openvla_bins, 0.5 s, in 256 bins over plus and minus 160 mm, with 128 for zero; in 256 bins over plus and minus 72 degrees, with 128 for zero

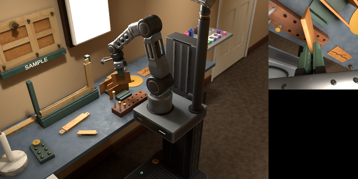R -83 -100 1830, 15 81 56, -5 -56 83, 5. Base. Camera 1964, -5 -83 -56

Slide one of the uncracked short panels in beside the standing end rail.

111 119 101 135 159 147 0 128 128 128
